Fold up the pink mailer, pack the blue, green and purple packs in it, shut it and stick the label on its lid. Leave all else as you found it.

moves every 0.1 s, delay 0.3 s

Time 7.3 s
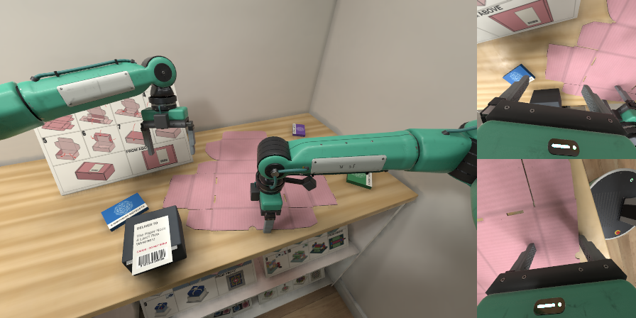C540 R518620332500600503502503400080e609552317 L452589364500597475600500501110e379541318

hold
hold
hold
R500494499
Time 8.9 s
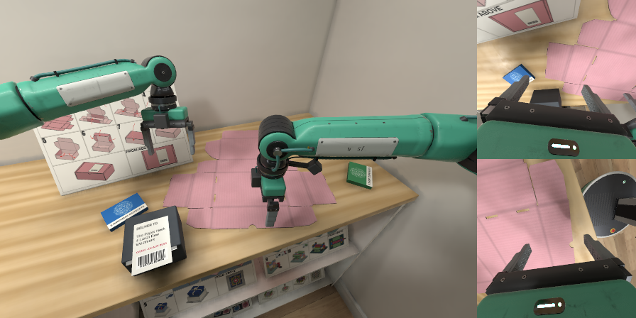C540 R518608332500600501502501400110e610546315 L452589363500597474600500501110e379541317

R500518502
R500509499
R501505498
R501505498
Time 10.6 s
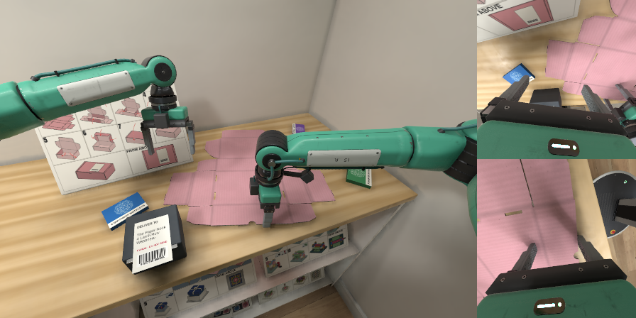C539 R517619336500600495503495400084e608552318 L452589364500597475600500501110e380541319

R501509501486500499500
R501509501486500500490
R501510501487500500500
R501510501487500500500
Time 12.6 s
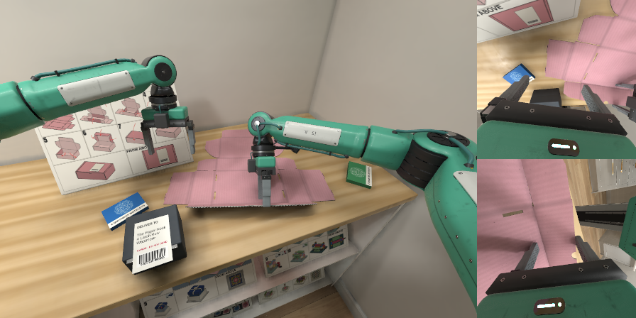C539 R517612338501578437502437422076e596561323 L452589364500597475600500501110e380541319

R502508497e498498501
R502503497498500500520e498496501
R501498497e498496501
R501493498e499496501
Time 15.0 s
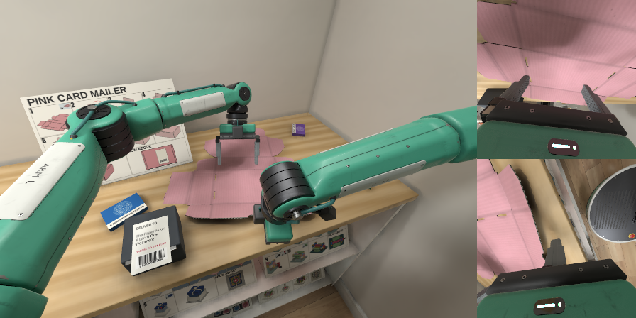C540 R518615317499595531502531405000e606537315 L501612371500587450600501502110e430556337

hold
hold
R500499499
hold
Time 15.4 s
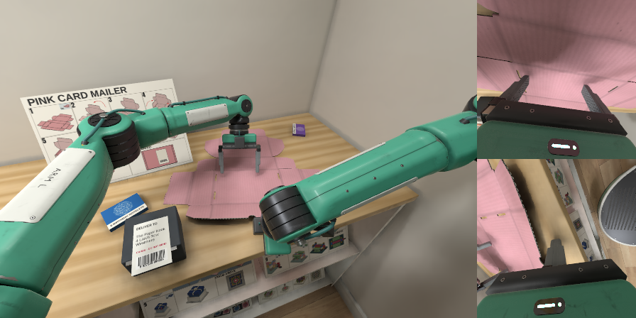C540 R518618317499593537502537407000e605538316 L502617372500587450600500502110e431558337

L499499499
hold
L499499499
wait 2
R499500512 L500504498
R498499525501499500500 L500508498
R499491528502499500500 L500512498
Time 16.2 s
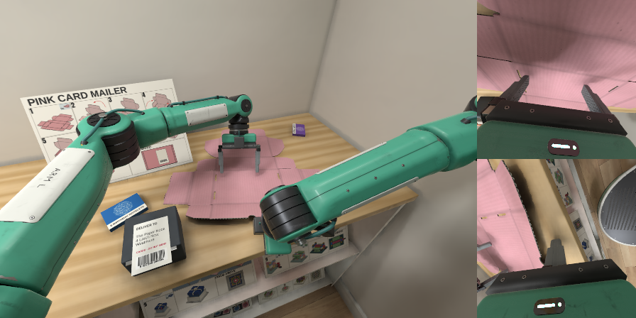C540 R518618317499593537502537407000e605538316 L501617372501587450600500502110e431558337

R499483525503500500500e505489495 L500512499
R498478524504500500500e503486495 L500510498
R498480529504500500500e503491496
R498486533e503495497
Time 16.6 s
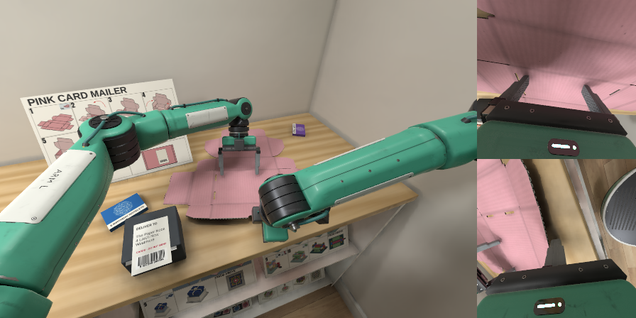C540 R518616326499593538503538408000e606536315 L501620372500587450600501502110e431560338

R499490534500500500500e502498498
R499496533497500500500e501502500
R499501533496500500500e498507503
R499509531496500500500e496510505
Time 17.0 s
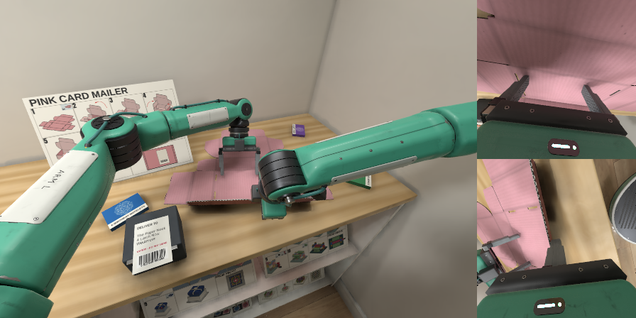C539 R517608338499591541503541409000e607533314 L501620373500587451600501502110e432560338

R499514529497500500500e495512506
R499521525498500500500e494515507
R499524519e494516507 L499510498500500499500
R499522514e496512505
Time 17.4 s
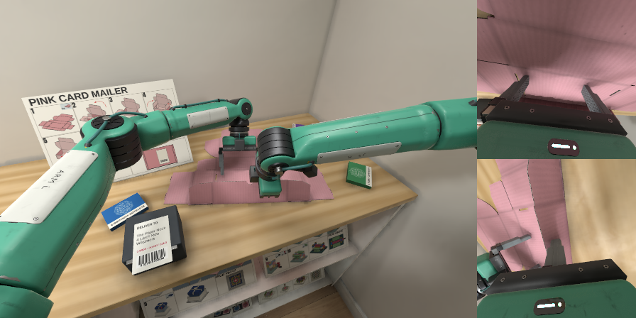C539 R517609349499593536503536407000e607535315 L501620372500587450600501502110e432560338

Re498509503 L500510497
R500516510
hold
hold
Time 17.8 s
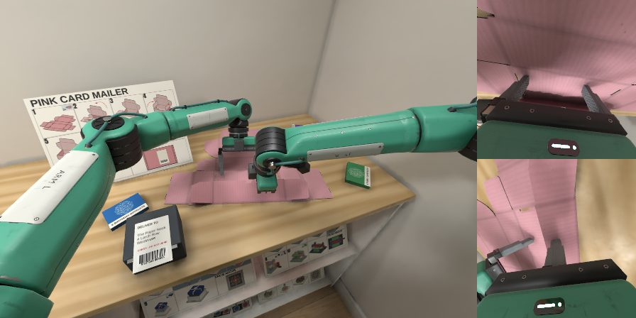C539 R516614356499594534504534406000e605539318 L501620374500587451600501502110e431561340

R500511508
R499502506
R500494503500501500500
R501484488497501500500
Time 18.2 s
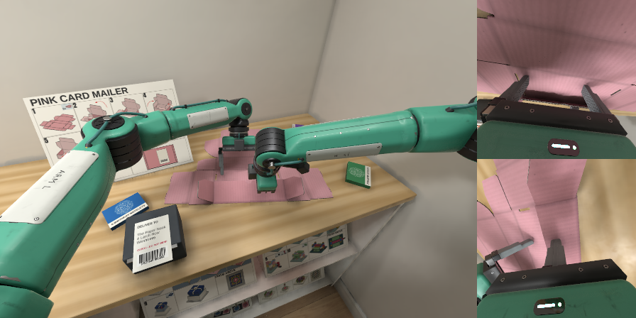C539 R517616356499594534504534406000e605539318 L501620373500587451600501502110e432560339

R503476470493502500500
R509478460490505501500
R515485461490509502500
R521493466490512502500
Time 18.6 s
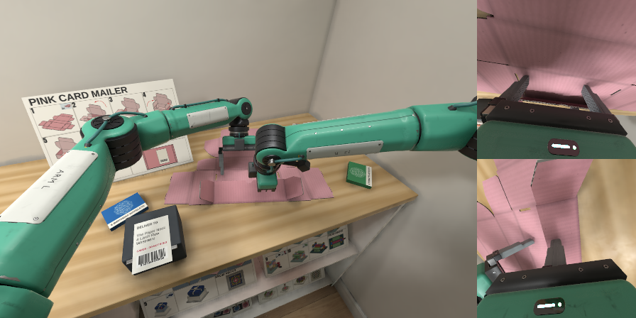C539 R517612354499595531503531405000e605538316 L502619372501587450600501502110e432560338

R523499471490514502500
R525504477490516501500e522503487
R526508481490516501500e520505487
R526510484490516501500
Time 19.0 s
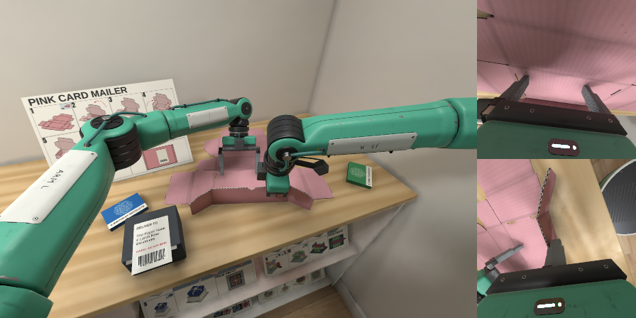C539 R524606337499599517489516402000e615535310 L501619372501587450600501502110e431560338

R524510486491515500500
R515506492495509500500
R506502497498503500500
hold
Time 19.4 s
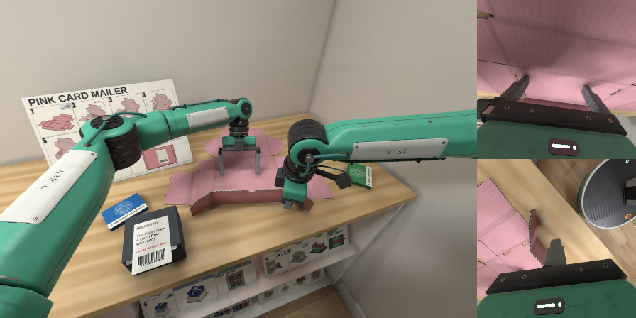C539 R533609330500600504469504405000e622537305 L501620372501587450600501502110e431560338

R499500500
hold
hold
hold
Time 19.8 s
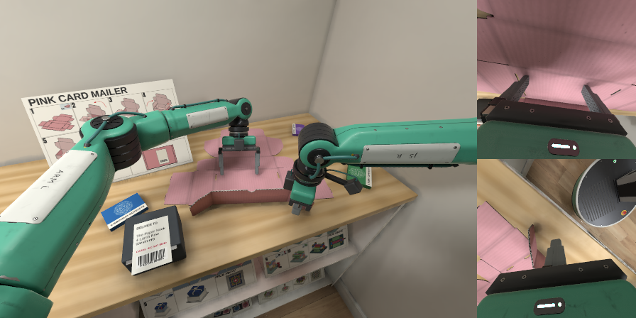C539 R537610328499600500461499408000e626539303 L501620372500587450600501502110e431560338

R499500501
hold
hold
hold
R507510511500508500500
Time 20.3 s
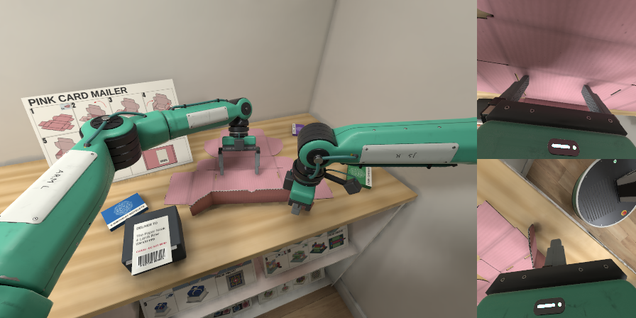C539 R537611329500600500461499408000e625539303 L501620372500587450600501502110e431560338

R514518521500516500500
R519516524500520501500
R519508521500520502500
R516503521499520502500e509503493
R512501522499519502500e502501498
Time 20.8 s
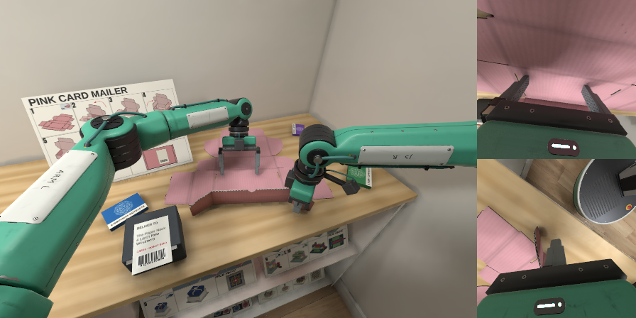C539 R540614333499600499451499413000e627541303 L501620372500587450600501502110e431560338

R505499525499519503500
R498499526499519503500
R491500526499519503500
R485500524499519502500
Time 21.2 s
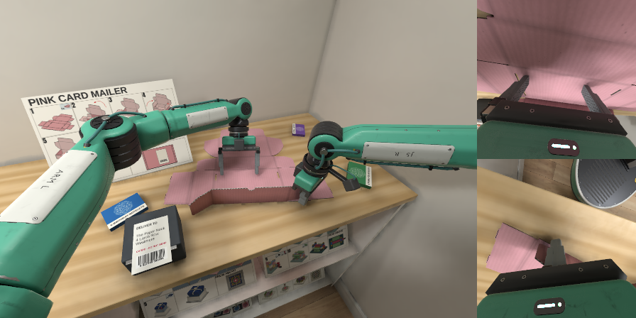C539 R547617344496600499426496433000e630543300 L501620372500587450600501502110e431560338

R479499519499519502500
R473500514499520503500
R470500505498520503500
R470499496498519503500e483498512
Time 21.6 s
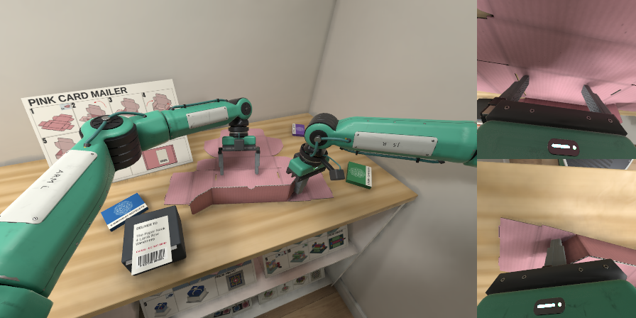C539 R544616354491600499411491456000e624544305 L501620373501587451600501503110e431560338

R470499485498518503500e486496509
R473499478498515502500
R484500483498509501500
R496499496 L500510497501500499500
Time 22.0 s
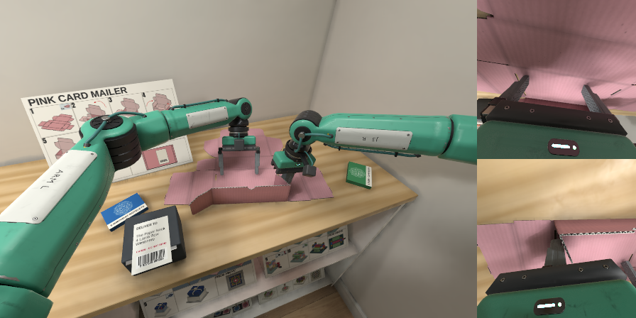C540 R533617355487599499403487480000e619544309 L501620372501587450600501503110e431560338

R515498514 L500509498507499500500
R532496527500500499500 L501508497514499500500
R541491531500500497500 L503508489516500500500
R540487530500500496540 L506508480514501500500
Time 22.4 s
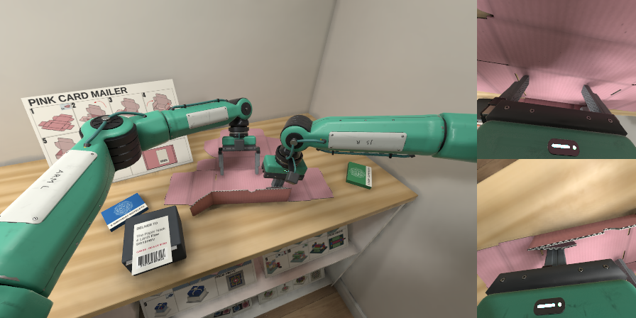C540 R527616350485599499401485495000e618543310 L501620372501588452600501503110e430559338

R526484533501501496540 L507508472511502500500e484491497
R512484540501501496540e481493512 L506508470511502499500
R500484547501501496540 L505508472511502499500
R493484551500502496540 L504508476512502500500
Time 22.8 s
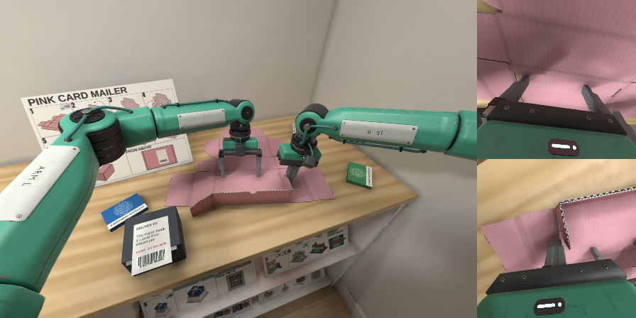C540 R543612363489599498401489495012e621543307 L503620368500596472600501502110e421553336

R491485552500502497540 L503509484514501499500
R491485552501502497529 L502509489515501499500
R491485553501502497500 L501510493517500500500
R491486549501501497500 L500511494517500500500
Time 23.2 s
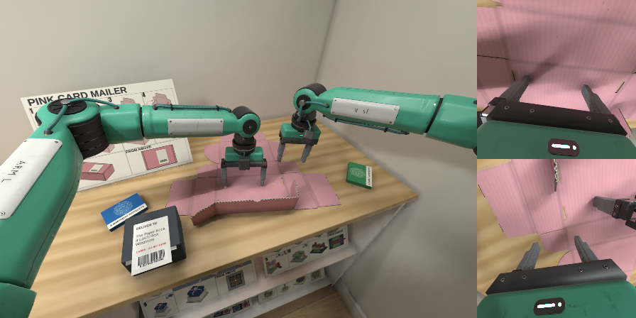C540 R543606383494600499400494497091e607541316 L505620359499600491600501499110e417548335

R494491531501501498500 L500512496517500500500
L499514496515500500500
R501500501501500499500 L500514496509500500500
hold
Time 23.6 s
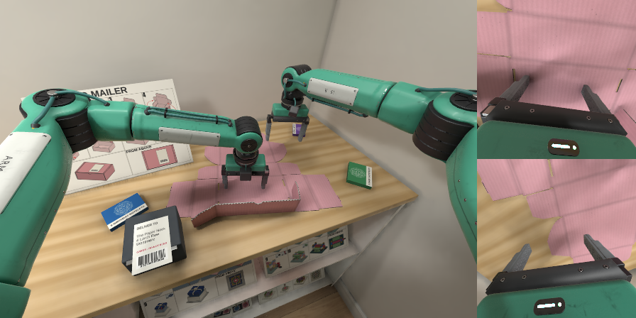C540 R540599404497600499400497499110e587542324 L505620359500598518600500499109e416543334

hold
hold
hold
hold
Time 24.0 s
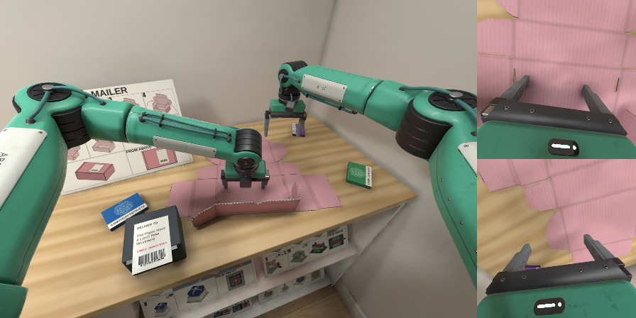C539 R540599405498600499400498500110e587542324 L505620359500595531600500499109e416542334

R501500499
R502500499
hold
hold
hold
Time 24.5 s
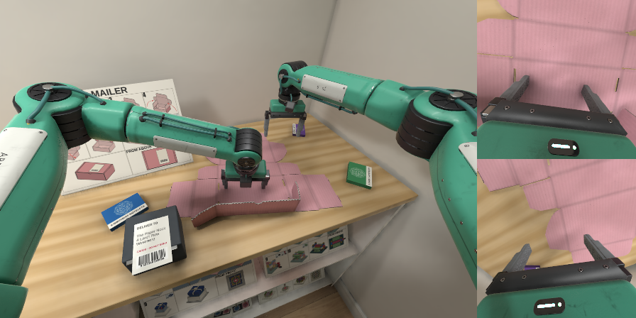C540 R540599405498600500400498500110e587542324 L505620359500595531600500499109e416542334

R497518503500498500500
R494536506500496500500
R492546507500496500500
R493542506500496500500
R496532503
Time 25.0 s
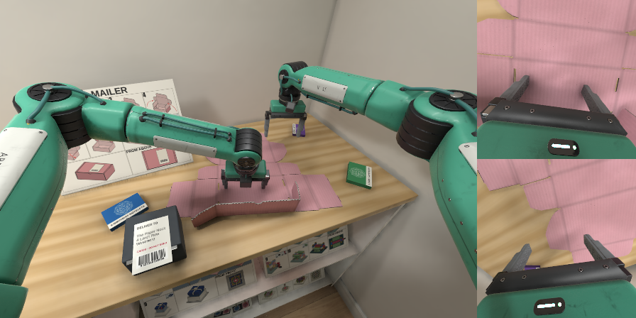C539 R539604406498600499400498498110e585546325 L505620359500595531600500499109e416542335

R498519501
R500508500
R501507500
R501507500500500500477
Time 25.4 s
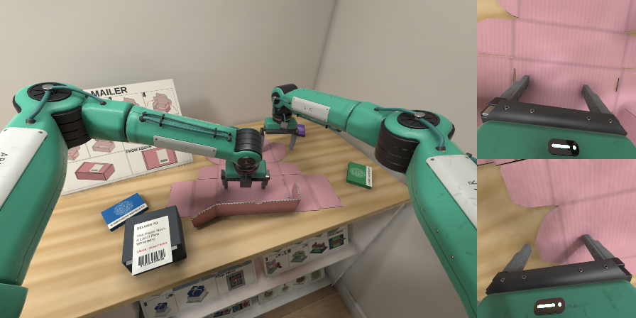C540 R537619408498600499400498493110e581554327 L505620359500595531600500499109e416542334

hold
hold
hold
R500508499
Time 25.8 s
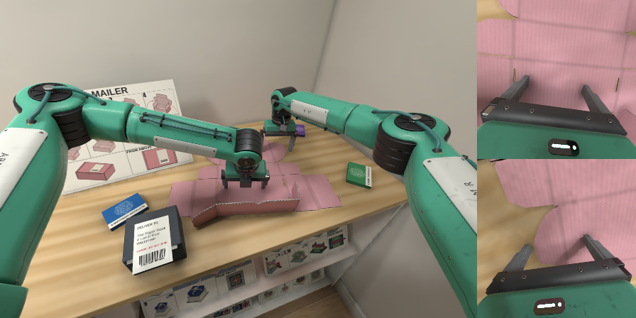C539 R537620409498600500400498493094e582554327 L505620359500595531600500499109e416542335

hold
R499509499500500495491
R498509499500500488500
R497508499500500482500
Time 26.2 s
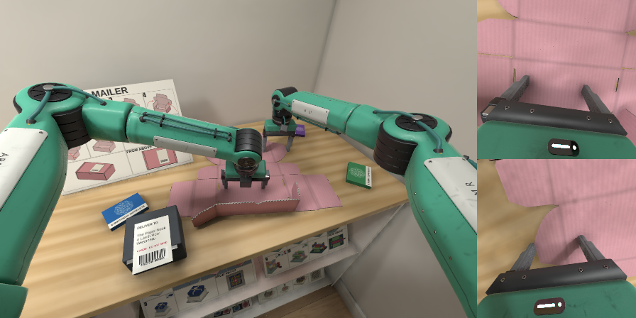C539 R537620409497600500400497493089e582554327 L505620359500595531600500499109e416542335

R496509499501500479500
R495509499501500478490 L500515496
R496510499501500478500
R495510499500500478500
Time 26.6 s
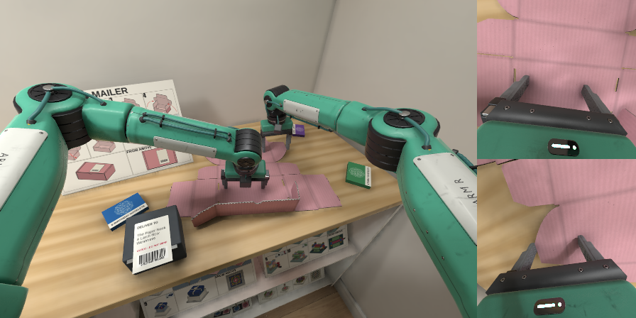C539 R537618410513599501401513493086e576552329 L505620360500595531600500499109e415543335

R496511499500500478500
R496513499501499483500
R498515499500499490500
R500515499
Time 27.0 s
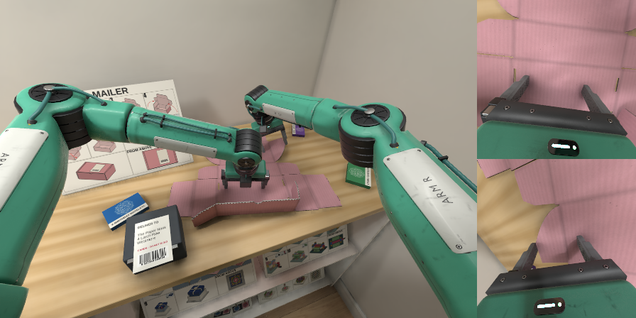C539 R536615410540591503409541494082e563550330 L505620360500595532600500499109e416543336

R500511499
R500507499499499499516
R500502499
R498497499
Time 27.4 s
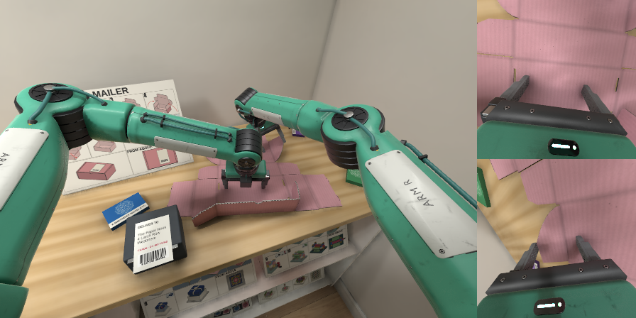C539 R535614410551586504414551495079e555551329 L505620360500595532600500499109e416543336

R495493499
R500490499500500504500
R511489499500500511500
R519491500499500517500
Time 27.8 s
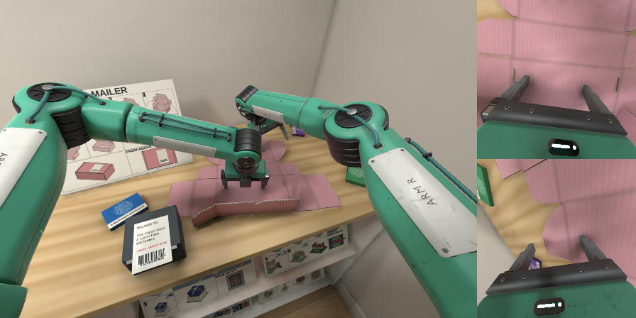C539 R536612409551586503414551494094e555550328 L505620359500595531600500499109e415542335

R520493501498500519500e538493498
R519496501498501519460e535496497
R519498500499501519460e537501497
R519500500499500519460 Le501505501
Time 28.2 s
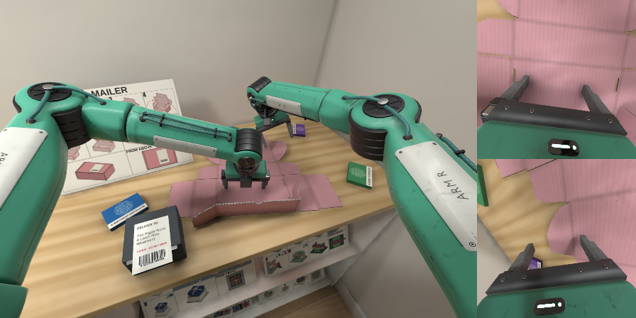C540 R540608409536593503407536493095e565545328 L505620359500595531600500499109e416542334

R518501501499500518477
R516502501499500518500
R513503500498500518500
R508504500498500519500
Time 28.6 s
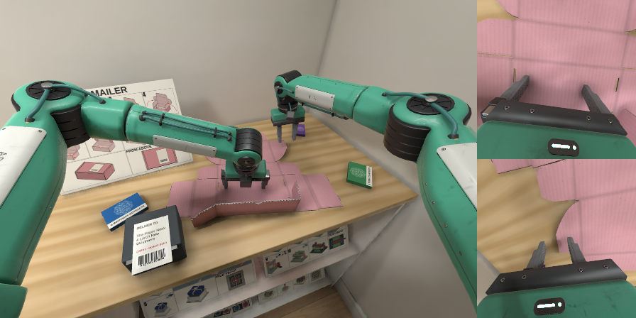C540 R548607409510600501401510493040e582544326 L505620359500595531600500499109e416541334

R504505500499501519500
R500506499499501518500
R498506499499500518500
R497506499498500519500
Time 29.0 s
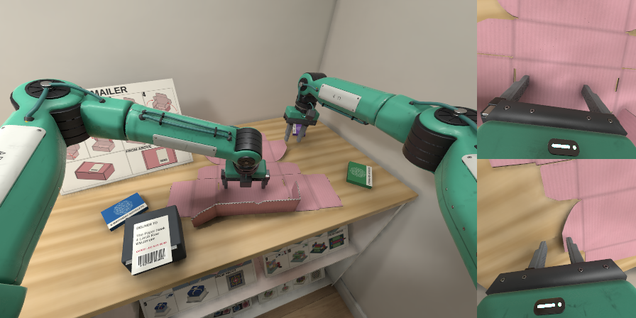C540 R552609410480598498402480493040e595551323 L505620359500595531600500499109e416541334

R496506499498500519500
R496506499499500518500
R496507499499500519500
R496507499499500519500
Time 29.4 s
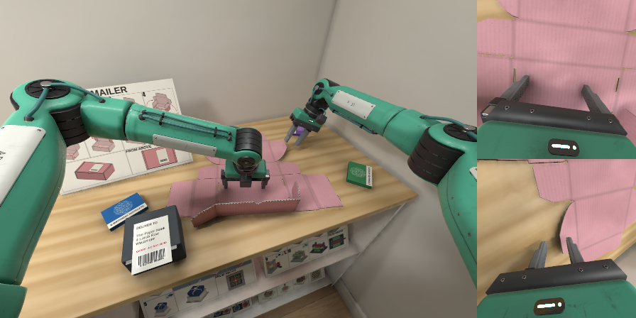C540 R551611410458591497410458494040e599557321 L505620359500595531600500499109e416541334

R497508499499500518500
R497506499499500514500
hold
R498502499500500502500
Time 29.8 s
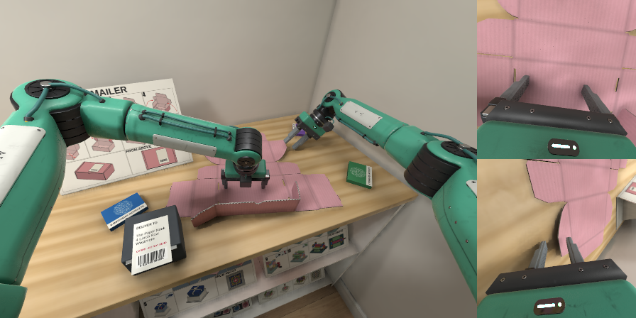C540 R550614409433574495426433495040e602568320 L505620359500595531600500499109e416541334

hold
hold
R486504498499500500500
R475505497
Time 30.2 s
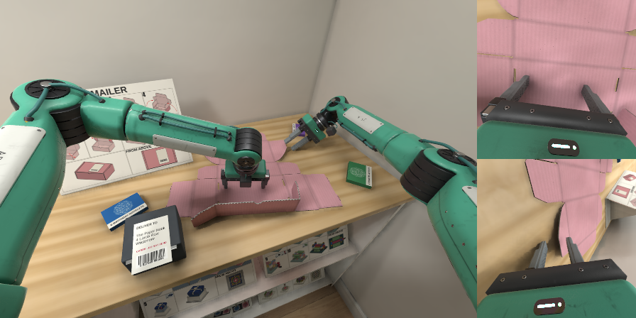C539 R550614410428569495431428495040e602570320 L505620359500595531600500499109e416541334

R470505497
R473505497500500500482
R476508497
R479510497502499502472
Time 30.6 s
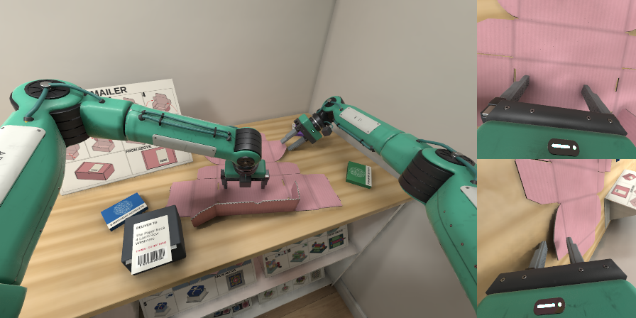C539 R544614410429570495430428495040e601570321 L505620359500595531600500499109e415541334

R487499497506499507500
R495489497511499512500
R500484497513498515500
R501484496514498515500
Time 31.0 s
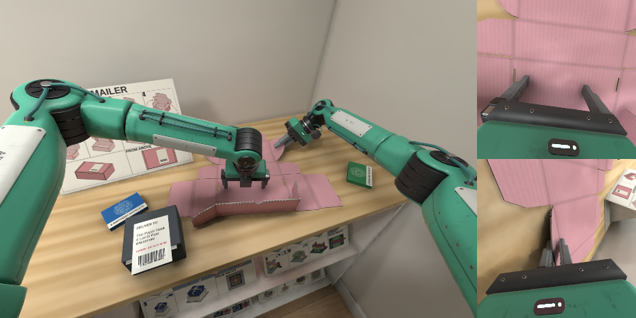C540 R536616408426568497433426492012e602573319 L505620359500595531600500499109e416541334

R500484496514497515500
R499484496513495515500
R497484496513494514500
R495484496513493514500
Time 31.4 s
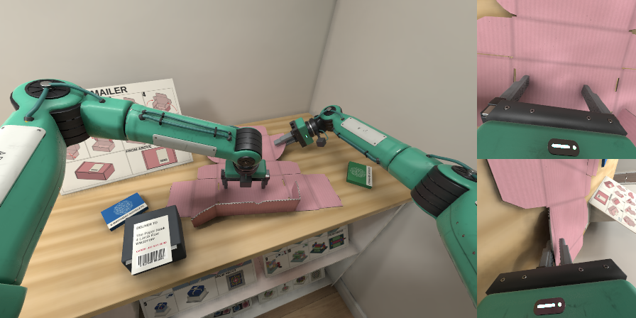C540 R536610407414550506450417475013e611579314 L505620359500595531600500499109e416541334

R493483495513492513500
R492484494513491512500
R490483493513489511500
R488482493512487509500
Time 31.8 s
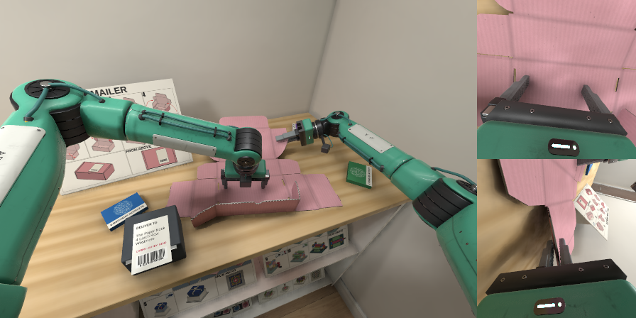C540 R535604405405532505470416455013e611585312 L505620359500595531600500499110e415541334

R487480492513486507500
R488479491514485506500
R489477489514486502500
R489475488514487499500
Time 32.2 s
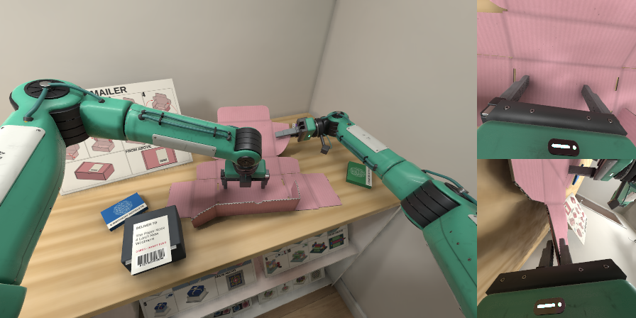C540 R532597403402519494489424436013e605587314 L505620359500595531600500500110e415541334

R492475486515488496497
R494477486515489495500e498478506
R496478484516490492500
R498480483516492491500
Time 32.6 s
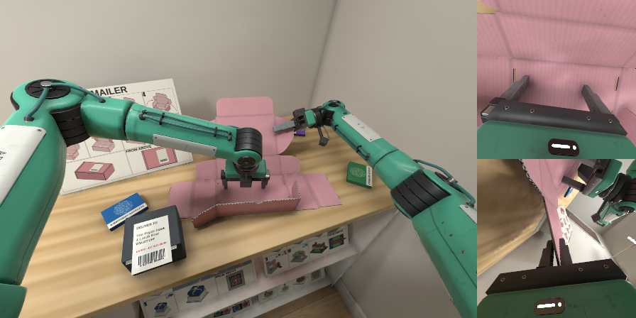C540 R529587398405523480502439421010e602581318 L505620359500595531600500500110e416541334

R499481481516493490500
R500482482515494490490
R501486480515497494500
R501487480513499499500
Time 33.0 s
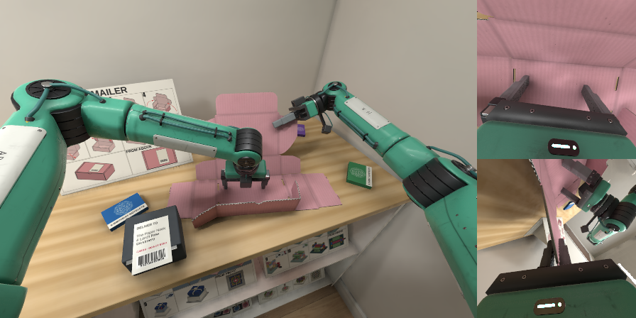C540 R527579391412540476506458409010e607573317 L505620359500595531600500500110e416541334

R502488487508500500500
R501491494503500500500
R501493489506500499500
R502495480512500499500
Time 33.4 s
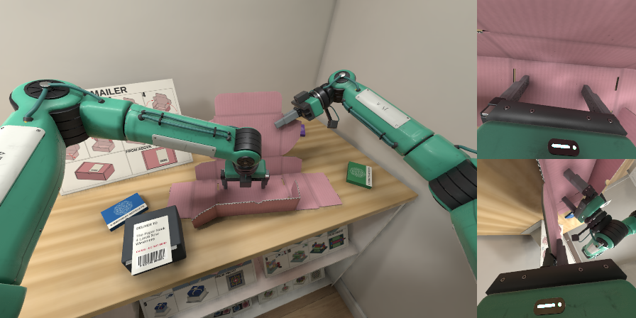C540 R528576384414548482507475403003e614572313 L505620358500595531600500499110e415541334

R503496474515499498500
R502498474515499497500
R500499484
R499499494502500498500
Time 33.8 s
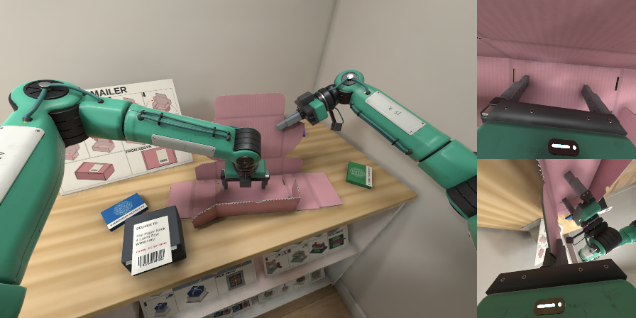C540 R528575377414550490507491401003e623573306 L505620358501595530600500499110e415541334

R498499499
hold
R498499500 L499515498
R498499502499499498500 L499511500499499501500
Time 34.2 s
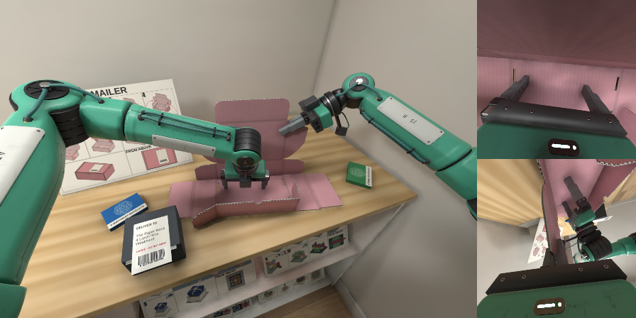C540 R529575373415552494507499400003e627574303 L505620358501595530600500499110e415541334

R499499505499498498500 L501507501499498501500
R500499509499496498500 L503506505499496500500
R501500512500495499500 L505506508499494501500
R502500515500494499500 L506506511500493501500
R503500518500493499500 L507506512500493501500
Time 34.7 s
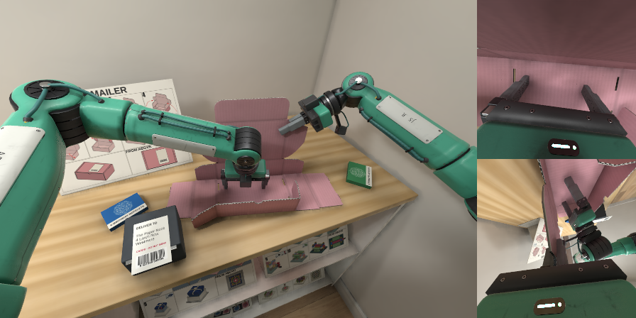C540 R529575374415552492509499400003e625573305 L506619359500596530600499500110e416541334

R503499519500492499500 L507506513500492500500
R502499519500492499500 L507506514500491500500
R503499519500492500500 L507506513500491501500
R503499518500492500500 L507506513500492501500
